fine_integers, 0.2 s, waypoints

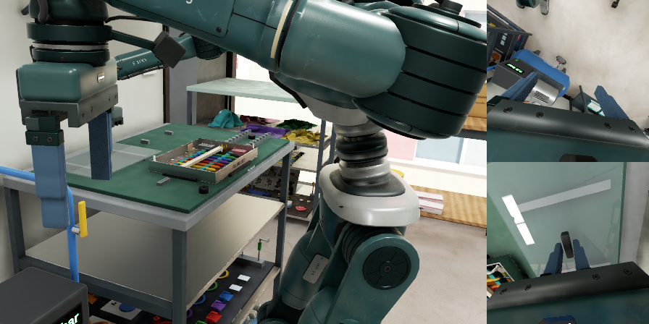R 597 -309 892, 0 0 -100, 92 -39 0, 21. L 360 478 1089, 0 0 -100, 0 100 0, 110. Base. Camera 203 885 1251, 1 -95 -30, -100 -2 4
59742,-30887,89211,-26144,-17405,14,2071,35995,47831,108896,9,-31414,3,11000,0,0,0

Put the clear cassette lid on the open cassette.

59752,-30820,88402,-26146,-17412,3,2071,35999,47842,108902,7,-31419,-1,11000,-4,-4,1
